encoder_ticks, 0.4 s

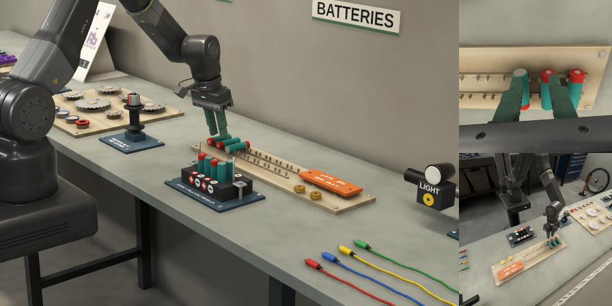R joints -13 47 87 -9 36 16, 619 46 75, 19 -5 -98, -6 100 -6, 30. Torso joints 503. Camera -532 -1463 693, 58 74 -34, 79 -62 1
1896,2585,3034,1948,2458,2234,30,503

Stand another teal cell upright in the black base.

1883,2587,3094,1899,2299,2337,30,503
